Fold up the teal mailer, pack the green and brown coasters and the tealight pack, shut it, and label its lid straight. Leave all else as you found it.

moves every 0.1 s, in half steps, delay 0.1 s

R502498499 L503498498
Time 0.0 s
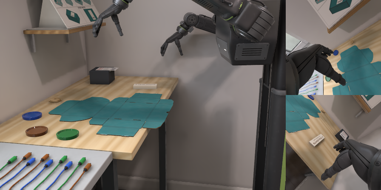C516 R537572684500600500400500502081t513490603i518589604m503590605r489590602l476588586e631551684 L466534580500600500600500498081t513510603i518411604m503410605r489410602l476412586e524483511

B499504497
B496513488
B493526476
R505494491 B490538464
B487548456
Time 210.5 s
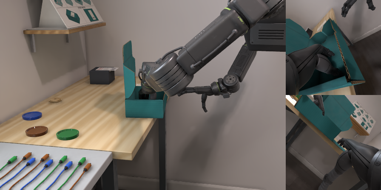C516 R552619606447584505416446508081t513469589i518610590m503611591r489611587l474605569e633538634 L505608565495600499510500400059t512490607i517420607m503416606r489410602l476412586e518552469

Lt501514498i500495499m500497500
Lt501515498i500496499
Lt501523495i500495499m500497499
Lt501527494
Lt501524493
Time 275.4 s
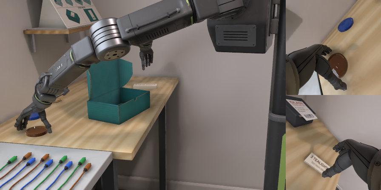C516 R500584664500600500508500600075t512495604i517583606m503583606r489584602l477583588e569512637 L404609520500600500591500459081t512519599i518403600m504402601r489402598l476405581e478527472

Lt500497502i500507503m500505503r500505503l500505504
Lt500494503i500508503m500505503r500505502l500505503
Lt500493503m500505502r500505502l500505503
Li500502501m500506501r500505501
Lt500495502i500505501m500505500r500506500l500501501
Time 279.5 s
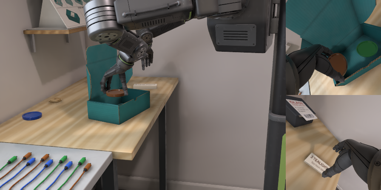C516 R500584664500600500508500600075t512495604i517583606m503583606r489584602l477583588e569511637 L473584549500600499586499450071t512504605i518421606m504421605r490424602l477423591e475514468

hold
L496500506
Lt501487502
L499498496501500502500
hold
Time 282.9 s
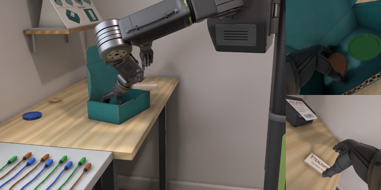C516 R500584664500600500508500600075t512495604i517583606m503583606r489584602l477583588e569511637 L469608559500600500586500449076t512507604i518419606m503419605r490423602l477423591e479529481

hold
Lt500501500i500496499m500494500r500493500l500494497
Li500496499r500491500l499491496
Lr500493500
hold
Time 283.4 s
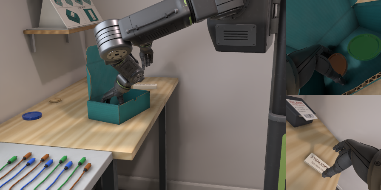C516 R500584664500600500508500600075t512495604i517583606m503583606r489584602l477583588e569511637 L469608559500600500586500449081t512510603i518414605m503412606r490414602l477418589e479529481

Li500499500
hold
hold
R501506497 L499456496
R501516497500502500500e488504496 L502416493e482450481
R503522497e485502493 L510392480e478434468
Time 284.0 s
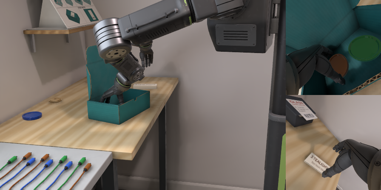C516 R500585664500600500508500600075t512495604i517583606m503583606r489584602l477583588e569512637 L469604559500600500586500449081t512509604i518413605m503411606r489411602l476413586e479528480

R504522499e485502493 L523396464500502500500e481440454
R503522497e487506494 L532412442503504501500e488450436
R503524497 L534432422504508505500e494460417
R503524497500502500500 L521454410508518510500
R504522499 L505468402513526512500
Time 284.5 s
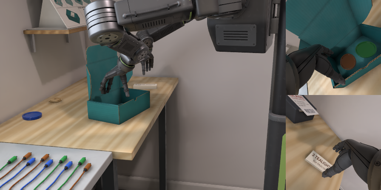C516 R500591664500600500509500600075t512495604i517583606m503583606r489584602l477583588e567513636 L474585548497600502584504446081t512509604i518413605m503411606r489411602l476413586e475515468

R503522497 L494478400516530515500
R503522497 L491480397517532517500
R503524497 L489482398518532519500e559484357
R504524499501502502500 L488482396518532519500e574482363
R504524501 L486482397518532519500
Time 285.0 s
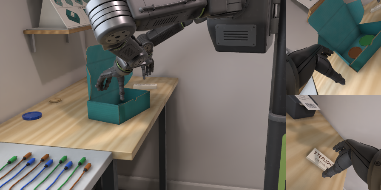C516 R500596664500600499510501600075t512495604i517583606m503583606r489584602l477583588e566516635 L472580529487598515570520431081t512509604i518413605m503411606r490411602l476413586e483512437

R504522501 L488484402517530517500
R502514499 L493490432510522511500
L499496467
hold
hold
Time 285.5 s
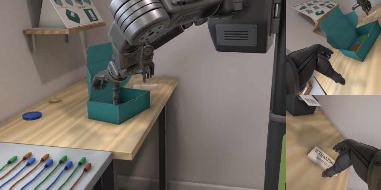C516 R501600664500600500511500599075t512495604i517583606m503583606r489584602l477583588e564518634 L469577512481594528553534422081t512509604i518413605m503411606r490411602l476413586e499509415

hold
hold
hold
hold
hold
R502500499 L504498501
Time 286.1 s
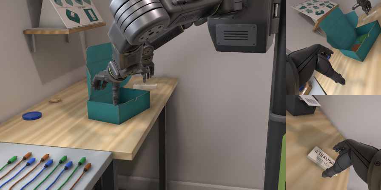C516 R501600664500600500510500599075t512495604i517583606m503583606r489584602l477583588e565518634 L469577512481594528553534422081t512509604i518413605m503411606r490411602l476413586e499509415

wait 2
L502500499
hold
R502506499
R504518499500496500500
R506528498
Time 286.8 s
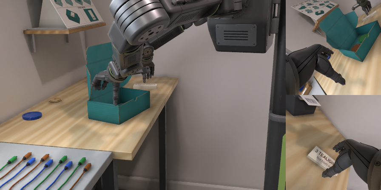C516 R501600664500600500511500599075t512495604i517583606m503583606r489584602l477583588e564518634 L470577512481594528553534422081t512509604i518413605m503411606r490411602l476413586e499509415

R506530498500496500500
R506530498
R504528499
R502522499
R502512499
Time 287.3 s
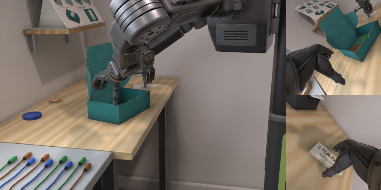C516 R501606663500600500508500600075t512495604i517583606m503583606r489584602l477583588e564522632 L470577512481594528553534422081t512509604i518413605m503411606r490411602l476413586e499509415

hold
L502498499
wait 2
Rt500505500i500496500m500496500r500494500l500496502
hold
Rt500505500i500496500m500496500r500494500l500496502
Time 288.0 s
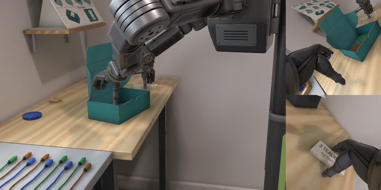C516 R501609663500600500508500600073t513496604i517582606m503583606r489582602l477583589e563523632 L470577512481594528553534422081t512509604i518413605m503411606r490411602l476413586e499509415

Rt500505500i500496500m500496500r500494500l500496502
Rt500505500i500496500m500496500r500494500l500496502
Rt500505500i500496500m500496500r500494500l500496501
Rt500505500i500496500m500495500r500495500l500495501
Rt500505500i500496500m500495500r500495500l500496500
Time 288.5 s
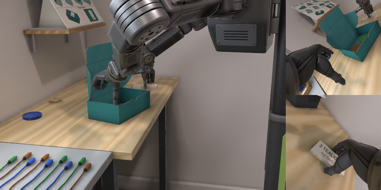C516 R501609663500600500508500600058t513505604i517575606m504576606r489572602l477575592e563523632 L470577512481594528553534422081t512509604i518413605m503411606r490411602l476413586e499509415

Rt500504500i500496500m500495500r500495500l500499499
Rt500504500i500496500m500495500r500495500l499501499
Rt500504500i500496500m500495500r500495500l499502498
Rt500504500i500496500m500494500r500495500
Rt500504500i500495500m500494500r500495500
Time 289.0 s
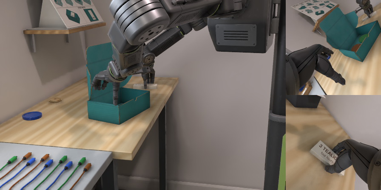C516 R501609664500600500508500600045t513511604i517569606m504568606r489565602l477569593e563523632 L470577512481594528553534422081t512509604i518413605m503411606r490411602l476413586e499509415

Rt500499500i501495500m500494500r500501500l500498499
Ri501494500m500494500r500501500l500495500
Ri500494500m500499500l500494500
Ri500494500m500501499l500494500
Rt500508499i500498499m500498499r500499500l500492500
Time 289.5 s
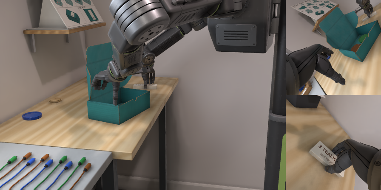C516 R501609664500600500508500600040t513509605i518562606m504561606r489564602l477566592e563523632 L470577512481594528553534422081t512509604i518413605m503411606r490411602l476413586e499509415

Rt501515498i500495498m500495498
Rt501520497i499493498m500494499r500498500
Ri499491498r500498500
Ri500490498m500493498l500498500
Rr500498500
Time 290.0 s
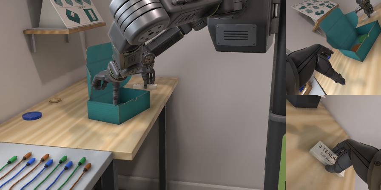C516 R501609663500600500508500600037t513512604i517562605m503562605r489562602l477558592e563523632 L470577512481594528553534422081t512509604i518413605m503411606r490411602l476413586e499509415

hold
hold
R502452499e505470513
R501406497
R503376490
R505378479500496500500e530424525
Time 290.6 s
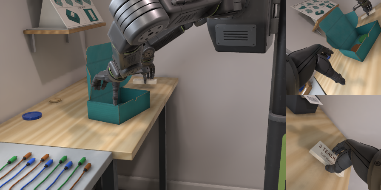C516 R501599663500600500508500600037t513512604i518562605m503561605r489562602l477556592e565519634 L469577512481594528553534422081t512509604i518413605m503411606r490411602l476413586e499509415

R506408464500484500500e524436519
R506442451499470498500e529454515
R507472438499458498500e530474513
R508486427499454498500e529484511
R509494420500454500500e524488508
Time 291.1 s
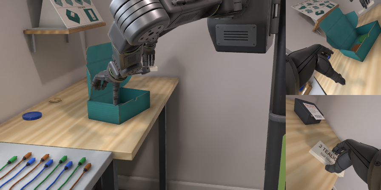C516 R502584654500600500489500599037t513512604i518562605m503561605r489561602l477556592e572506639 L469577512481594528553534422081t512509604i518413605m503411606r490411602l476413586e499509415

R509496418500454500500
R509498418498454501500
R509498418497454499500
R509498418497454499500
R509498418500454500500
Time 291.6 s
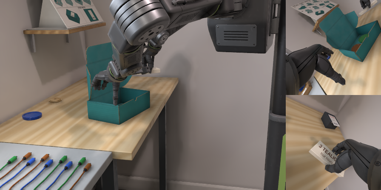C516 R504583636500600500455500589037t513512604i518562605m503561605r489561602l477556592e577505640 L470577512481594528553534422081t512509604i518413605m503411606r490411602l476413586e499509415

R509496418500454500500
R509496420498454501500
R509496418498454501500
R509498418498454501500
R509498418500454500500
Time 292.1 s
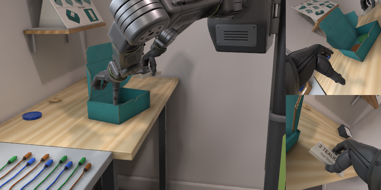C516 R505582619500600500429500570037t513512604i518562605m503561605r489561602l477556592e579505641 L470577512481594528553534422081t512509604i518413605m503411606r490411602l476413586e499509415

R508498421500454500500
R503498420497454499500r500498499e482494496
R494498419497458499500
R476500409498476501500
R456500397500498500500e396514459
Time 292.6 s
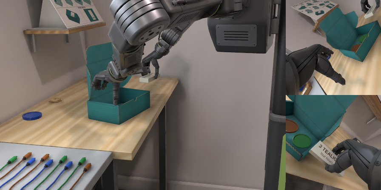C516 R505582599500600500408500539037t513512604i518561605m503561605r489561602l477556592e576505640 L470577512481594528553534422081t512509604i518413605m503411606r490411602l476413586e499509415

R441502389500512500500e369510439
R431502387500516500500e365514421
R426504389500518500500e372508410
R422506396498518501500e377490395
R409516424499512503500e398484399
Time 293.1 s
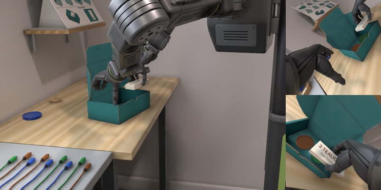C516 R490584575501600500412501547037t513512604i518561605m503561605r489561602l477556592e549508626 L469577512481594528553534422081t512509604i518413605m503411606r490411602l476413586e499509415

R401522455499506503500e424494413
R426518482e460506448
hold
R492500503501500502500
hold
